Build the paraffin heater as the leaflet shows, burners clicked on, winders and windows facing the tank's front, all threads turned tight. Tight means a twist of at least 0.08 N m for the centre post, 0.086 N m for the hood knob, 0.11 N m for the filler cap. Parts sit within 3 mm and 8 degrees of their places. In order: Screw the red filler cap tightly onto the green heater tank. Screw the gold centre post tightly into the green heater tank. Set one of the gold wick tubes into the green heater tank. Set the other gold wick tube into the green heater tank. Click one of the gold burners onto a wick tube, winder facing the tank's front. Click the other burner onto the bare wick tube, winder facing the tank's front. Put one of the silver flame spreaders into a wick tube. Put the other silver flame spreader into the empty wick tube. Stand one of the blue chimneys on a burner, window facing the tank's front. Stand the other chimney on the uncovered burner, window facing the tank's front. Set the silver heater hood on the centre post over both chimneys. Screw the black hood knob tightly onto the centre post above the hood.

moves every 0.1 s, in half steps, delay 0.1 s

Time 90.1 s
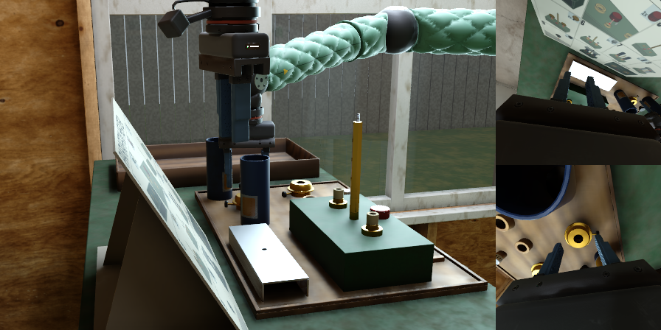C514 R501584537500600500400500492060e596506620 L498537433500600500455500589029e609486368

hold
R502502500
R502510500
R502522502
R502530502
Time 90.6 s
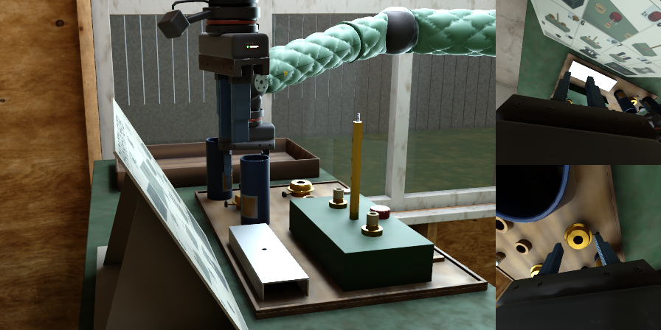C514 R501585536500600500400500492060e596507620 L498538433500600500455500589029e609486368

R502526502
R502516500
hold
R504498500
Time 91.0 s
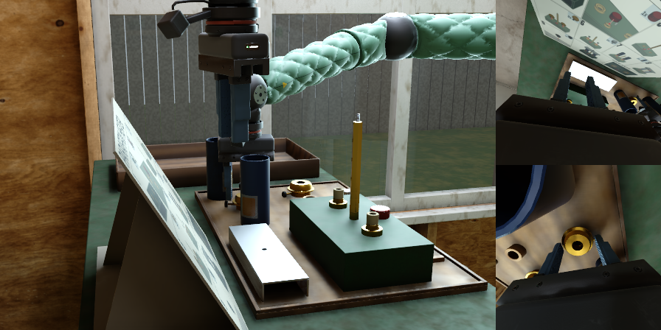C514 R500591537500600500400500492060e595510619 L498538433500600500455500589029e609486368

R504496502500500500476
hold
hold
hold
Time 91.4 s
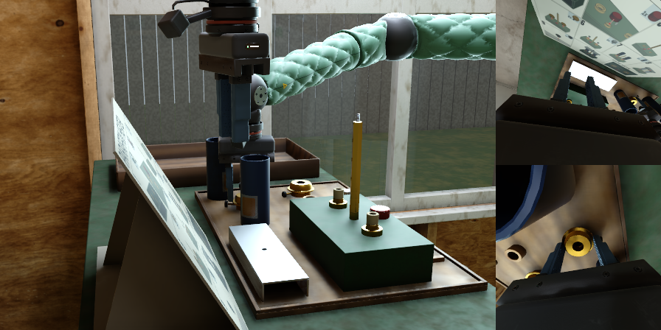C514 R501591537500600500400500492048e595510619 L498538433500600500455500589029e609486368

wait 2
R502492500
R502486500
R504472500500502500500
R508458500500506500500
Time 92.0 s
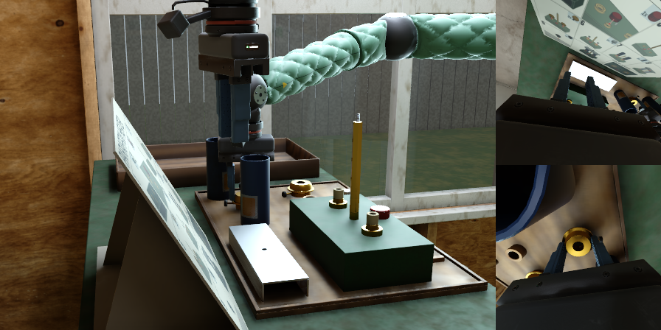C514 R500590536500600500400500492047e595510619 L498538433500600500455500589029e609486368

R514446499500516500500
R524442497500530500500
R538448492500548500500
R549456488500564500500
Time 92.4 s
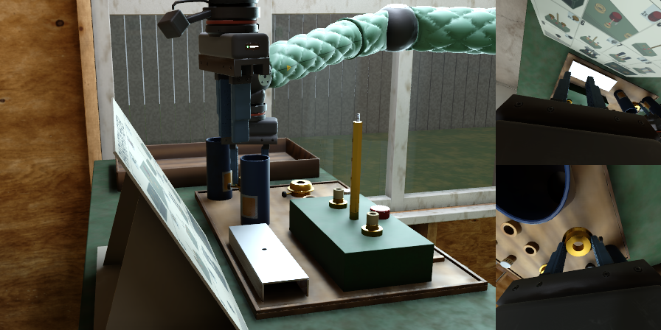C514 R503580536500600500400500505047e596504621 L498538433500600500455500589029e609486368

R555462484500574500500
R557466483500578500500
R555468476500578500500e500474492
R554470468498580498500
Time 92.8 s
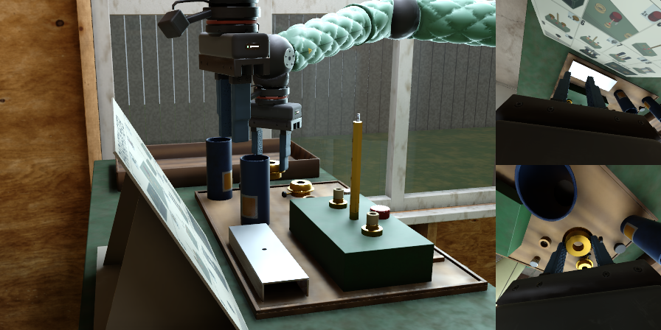C514 R514572532499600500417499556047e599496626 L498538433500600500455500589029e609486368

R546472456498580498500
R538476448500580500500
R537476442500580500500
R537476440500580500500
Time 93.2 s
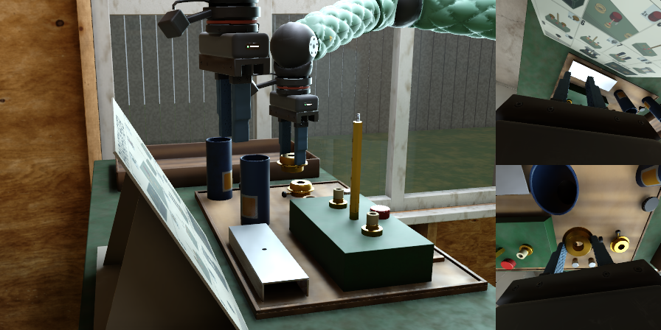C514 R524567523500600500464500593047e599489624 L498538433500600500455500589029e609486368

R537478442500580500500
R537476442500580500500e490476446
R537478442500580500500
R535482444500580500500
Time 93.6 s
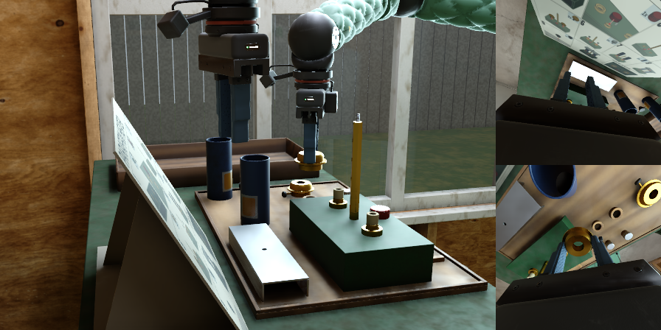C514 R532563509500600500525500597047e598482615 L498538433500600500455500589029e609486368

R534492448500578500500
R532502455500578500500
R526514467498566500500
R521520477498552500500
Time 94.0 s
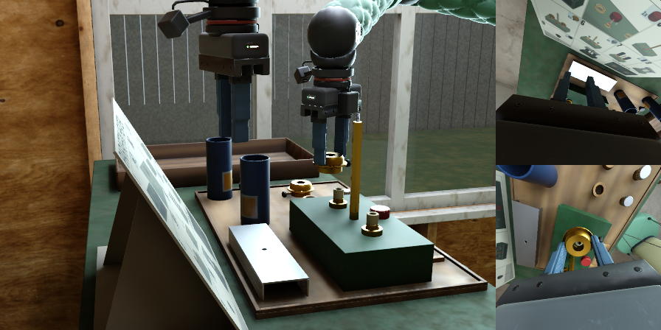C514 R539562497500600501575500566047e597476606 L498538433500600500455500589029e609486368

R515516489500532500500
R508510494500518500500
R504504500500508500500
hold
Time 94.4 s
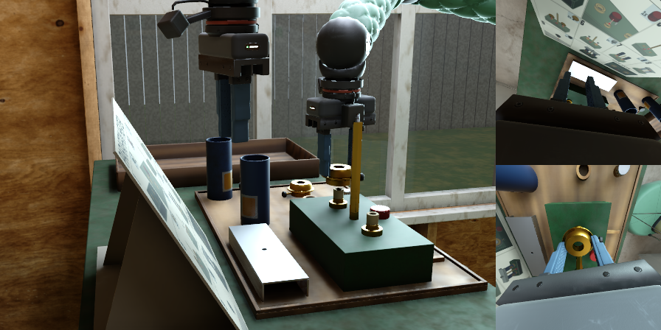C514 R541566493500600500590500543047e597476603 L498538433500600500455500589029e608486368

hold
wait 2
R502498502
R502500500
R504504500
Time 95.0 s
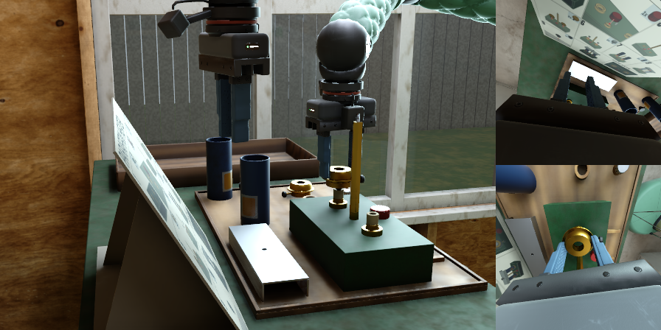C514 R541567493500600500591500542047e597476603 L498538433500600500455500589029e609486368

R504506502500502502500
R502510502
R502514502
R502518500
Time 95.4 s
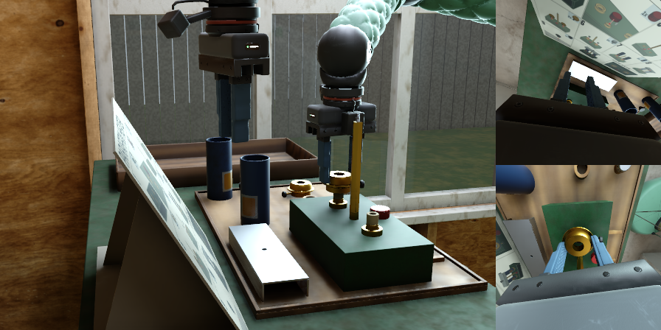C514 R542569493500600500591500541047e596477603 L498538433500600500455500589029e609486368

R502520500
R504516502
R504510502
hold
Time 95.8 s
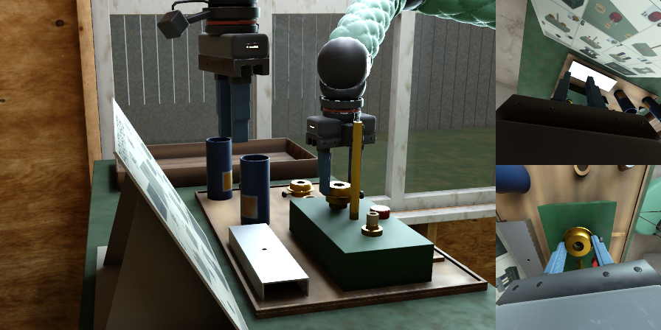C514 R542574493500600500591500541047e596480602 L498538433500600500455500589029e609486368

hold
hold
R502500502
R502504502
R502506502
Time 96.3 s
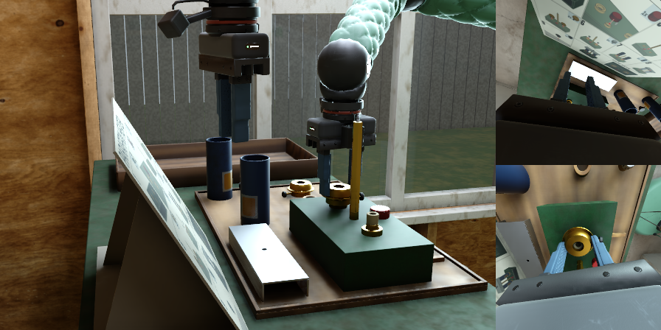C514 R542575493500600500591500541047e595480602 L498538433500600500455500589029e609486368

R502508500
R504508500
R504510500
R502514502
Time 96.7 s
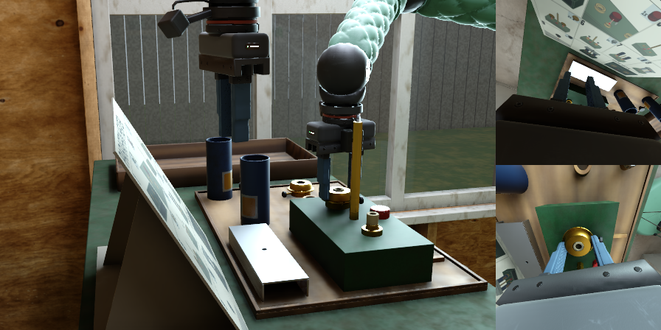C514 R542576493500600500591500541047e595481602 L498538433500600500455500589029e608486368

R502520502
R502522500
R502526500
R502530500
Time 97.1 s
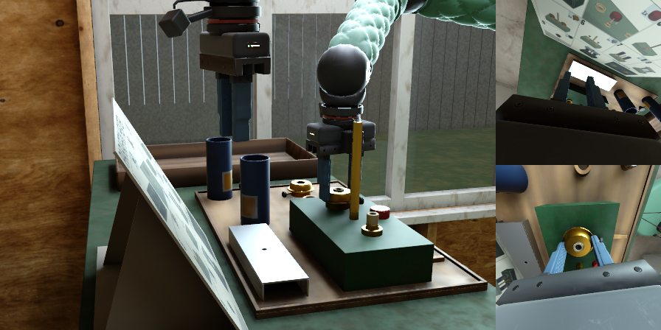C514 R542576493500600500591500542047e595482602 L498537433500600500455500589029e608486369

R502498502500500500500
hold
hold
hold
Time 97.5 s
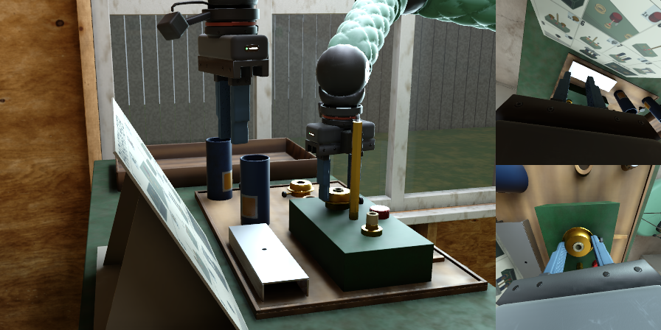C514 R541576493500600500591500542047e595482602 L498538433500600500455500589029e608486369

hold
hold
R504496500500502500500
R504494500
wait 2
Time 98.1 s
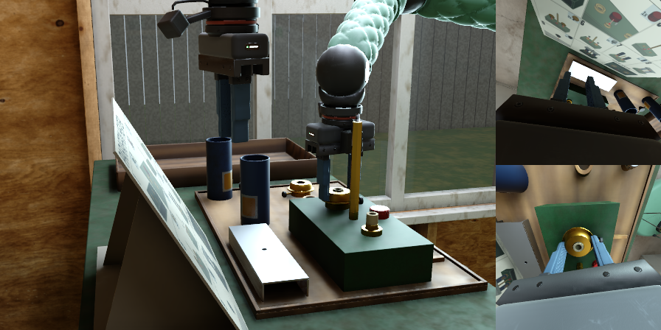C514 R541576493500600500591500542047e595482602 L498538433500600500455500589029e608486368

hold
R504494502500502500513
hold
hold
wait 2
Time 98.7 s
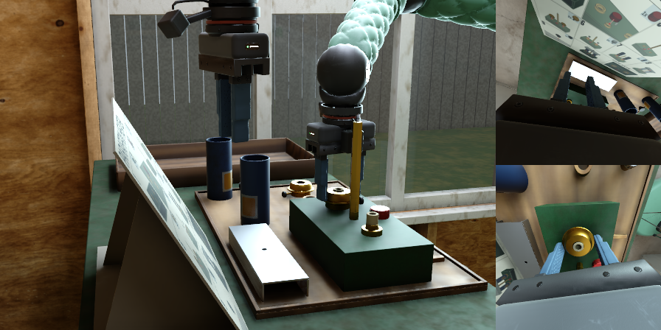C514 R542576493500600500591500541060e595482602 L498538433500600500455500589029e609486368

hold
R502496500
R502492500
R502480504
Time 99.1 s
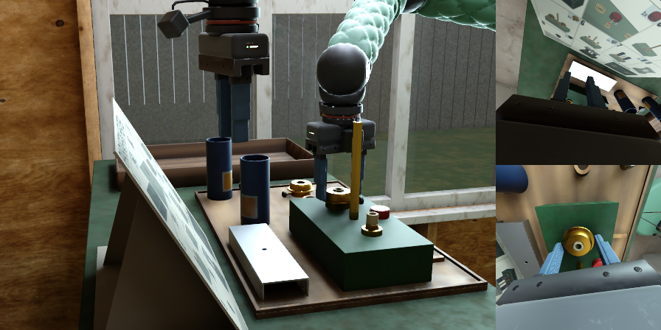C514 R542576493500600500591500541060e595482602 L498538433500600500455500589029e609486368

R502466508
R499462524
R494466548498498500500
R489480572
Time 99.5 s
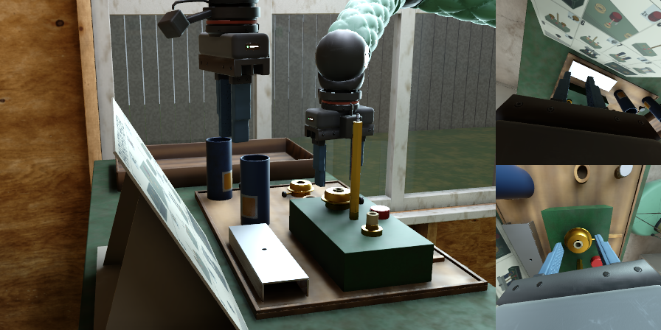C514 R541570497500600500591500541060e596479605 L498538433500600501455500589029e608486368

R486502595500496500500
R485516607500496500500
R485522613500496500500
R485526617500496500500
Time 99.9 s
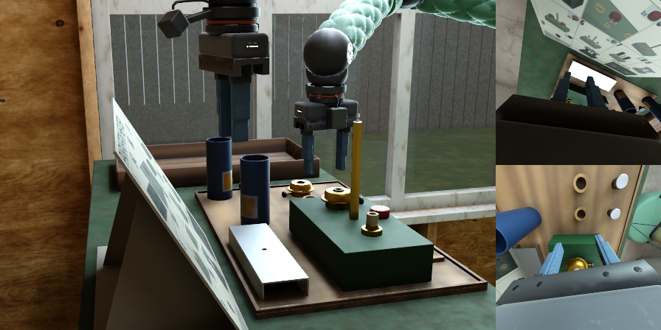C514 R537571518500600499590500544060e600479620 L498538433500600500455500589029e608486369

R487524616500496500500
R487524614500496500500e519522559
R485528613500496500500e519524555
R485528599500496500500e516532547
